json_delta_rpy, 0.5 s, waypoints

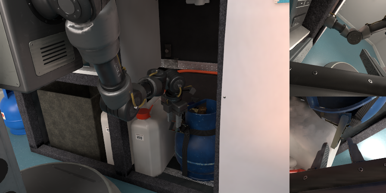R 582 -215 297, 18 9 -98, -41 -90 -16, 41. L 381 147 611, 4 -98 -20, -91 -12 40, 110. Camera -369 -629 889, 79 46 -41, 47 -88 -7

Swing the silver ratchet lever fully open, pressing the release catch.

{"right": {"position": {"x": 4.3, "y": 3.5, "z": -24.7}, "rotation": {"roll": -0.6, "pitch": -0.2, "yaw": 0.0}, "grip": 0.37}, "left": {"position": {"x": 0.1, "y": -0.1, "z": 0.0}}}
